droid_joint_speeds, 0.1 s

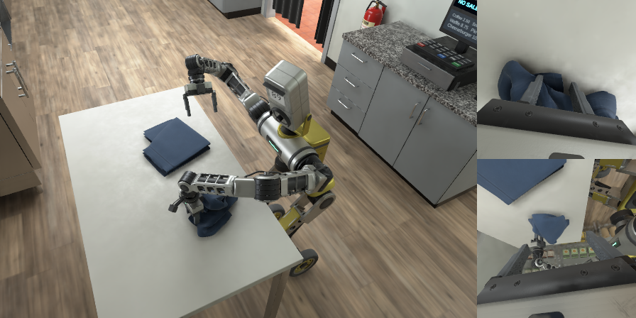R joints 153 80 -113 109 -38 92 -46, 318 -263 1046, 12 63 -77, -99 5 -11, 110. L joints 117 11 -126 75 -54 72 -124, 510 68 821, 0 0 -100, 13 -99 0, 52. Torso joints 232. Base. Camera 733 817 1937, -34 -61 -72, -89 46 3

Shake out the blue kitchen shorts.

[0.00, -0.01, 0.00, 0.00, 0.00, 0.00, 0.00, 0.00, -0.04, 0.02, -0.02, 0.04, -0.04, -0.05, 0.01, 0.52, 0.000, 0.000, 0.000, 0.00]
